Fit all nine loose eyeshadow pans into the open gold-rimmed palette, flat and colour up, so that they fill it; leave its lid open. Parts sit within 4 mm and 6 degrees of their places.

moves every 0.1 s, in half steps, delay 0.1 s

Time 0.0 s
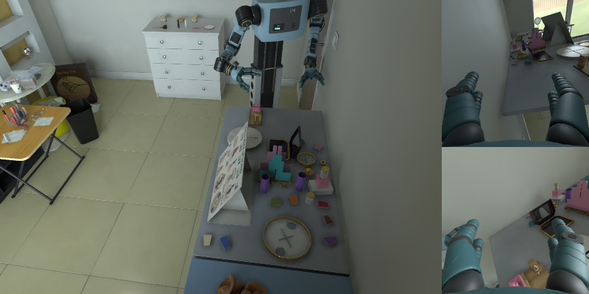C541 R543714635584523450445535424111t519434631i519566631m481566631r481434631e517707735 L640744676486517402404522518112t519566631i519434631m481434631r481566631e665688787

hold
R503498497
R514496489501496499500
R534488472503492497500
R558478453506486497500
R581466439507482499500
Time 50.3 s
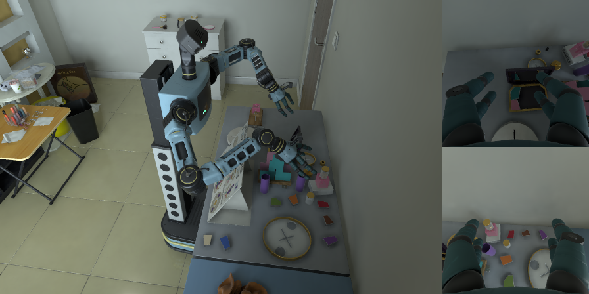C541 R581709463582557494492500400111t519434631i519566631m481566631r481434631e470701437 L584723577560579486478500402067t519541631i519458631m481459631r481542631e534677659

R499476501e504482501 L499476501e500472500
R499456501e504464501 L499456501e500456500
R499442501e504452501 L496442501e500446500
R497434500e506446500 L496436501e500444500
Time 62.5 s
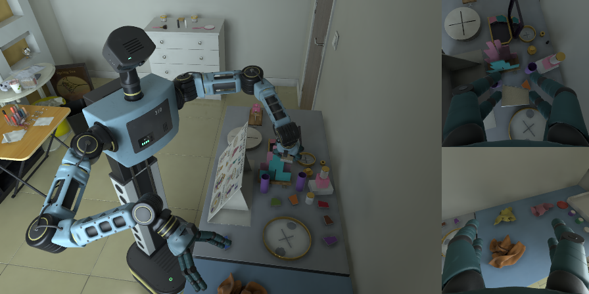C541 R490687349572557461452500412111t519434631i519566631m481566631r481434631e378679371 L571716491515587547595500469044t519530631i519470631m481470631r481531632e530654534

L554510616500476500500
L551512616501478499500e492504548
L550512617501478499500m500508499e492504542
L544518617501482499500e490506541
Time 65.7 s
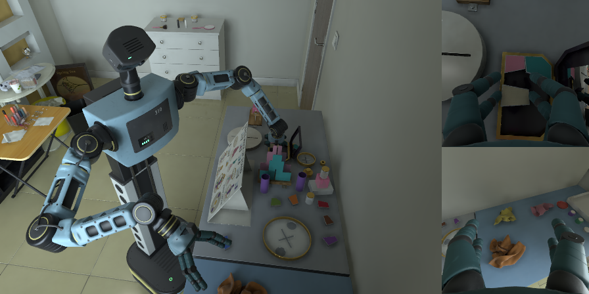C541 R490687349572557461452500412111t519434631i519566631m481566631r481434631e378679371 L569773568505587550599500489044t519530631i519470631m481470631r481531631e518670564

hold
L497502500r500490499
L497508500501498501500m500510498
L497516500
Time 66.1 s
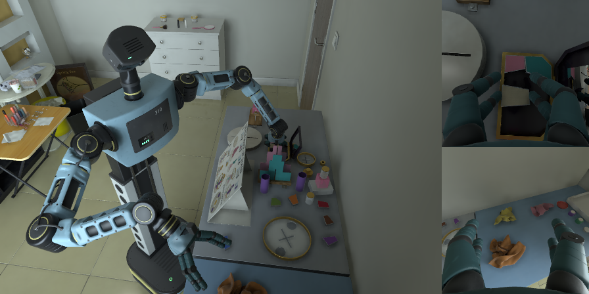C541 R490687349572557461452500412111t519434631i519566631m481566631r481434631e378679371 L569773568505587550599500489044t519530631i519470631m481470631r481531631e519670564

L499520499r500489498
L497514500
Lr500488498
L497500500m500510499
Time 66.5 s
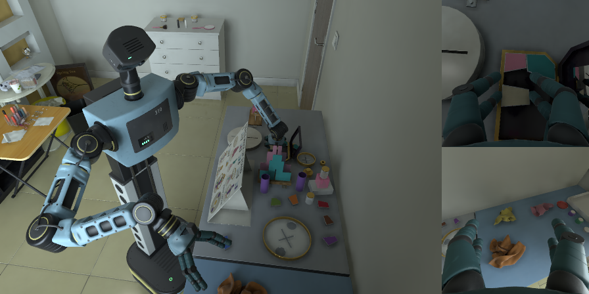C541 R491687349572557461452500412111t519434631i519566631m481566631r481434631e378679371 L569777568504586550600501490044t519530631i519470631m481470631r481531631e520672562

hold
hold
hold
Lt500507500i500493500m500503499r500496498
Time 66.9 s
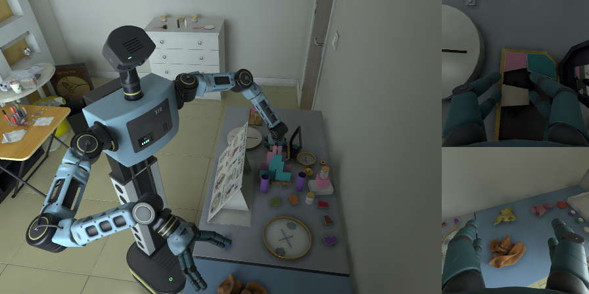C541 R490687349572557461452500412111t519434631i519566631m481566631r481434631e378679371 L569777567504586550600501490044t519530631i519470631m481469631r481530631e520672561

Lt500514500i500485500m500494500r500506499
Lt500513500m500491500r500508500
Li500491500m500490500r500510500
Lm500491500r500510500
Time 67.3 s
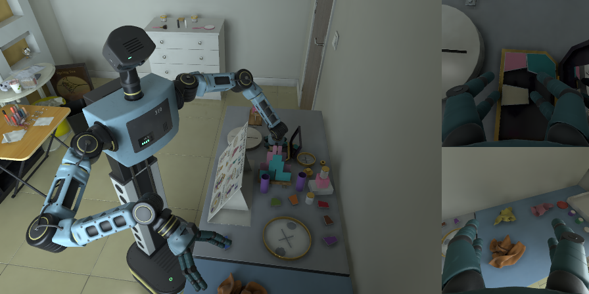C541 R490687349572557461452500412111t519434631i519566631m481566631r481434631e378679371 L569777568504586550600501490071t519544631i519457631m481462631r481537631e520672561

Lm500493500
Lr500505500
hold
hold
hold
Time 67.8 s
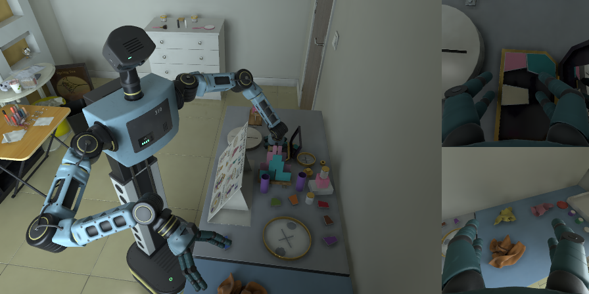C541 R490687349572557461452500412111t519434631i519566631m481566631r481434631e378679371 L569777568504586550600501490072t519544631i519456631m481456631r481544631e520672561

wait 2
L497492500
L496474499
L494452494
L492426492
L492408492
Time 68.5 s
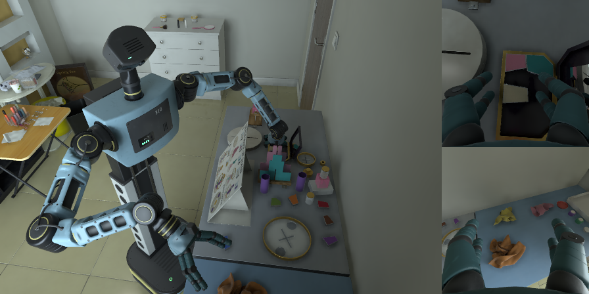C541 R491687349572557461452500412111t519434631i519566631m481566631r481434631e378679371 L569771567505586550599501490073t519544631i519456631m481456631r481544631e517668566

L490390490
L490380484500502500500
L490374479499508501500
L490376467499512501500
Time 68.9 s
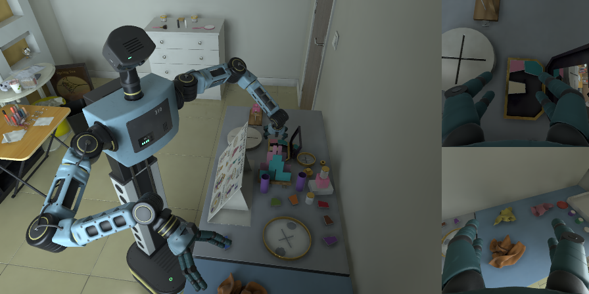C541 R490687349572557461452500412111t519434631i519566631m481566631r481434631e378679371 L567749564506587549599500488073t519544631i519456631m481456631r481544631e510663576

L491386446499516501500
L493400425497518500500
L494418404496520501500
L496436391496520501500
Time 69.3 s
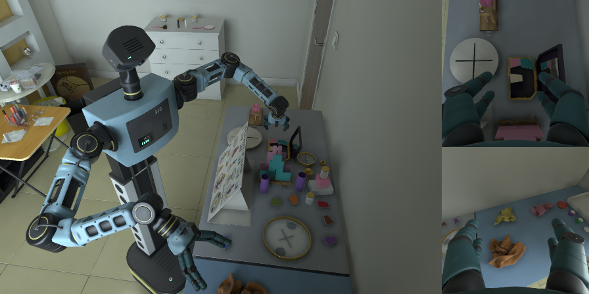C541 R490687349572557461452500412111t519434631i519566631m481566631r481434631e378679371 L566732554511588547598500479073t519544631i519456631m481455631r481544631e508661578

L498454380497522503500
L500468376497522503500
Re500502500 L498480374494524503500e554488432
L498488374494524503500
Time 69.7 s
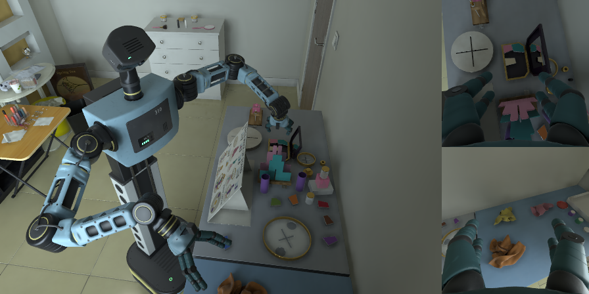C541 R491687349572557461452500412111t519434631i519566631m481566631r481434631e378679371 L566724529516589543593501464073t519544631i519456631m481455631r481544631e516660569

L498494374494524503500
L497498373494524503500
L493502371493526501500
L489506373493526501500
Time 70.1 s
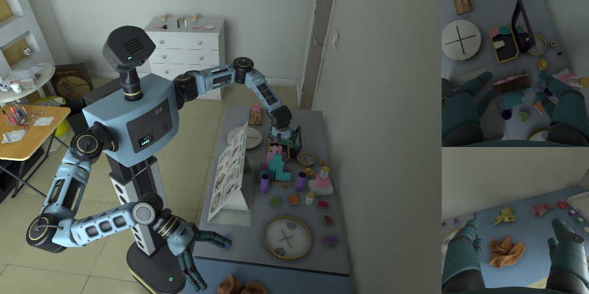C541 R490687349572557461452500412111t519434631i519566631m481566631r481434631e378679371 L567723506521590537586501450073t519544631i519456631m481456631r481544631e525658554

L484508374493526501500
L480510376494526503500
L477514376494526503500
L473516377494526503500e513504405
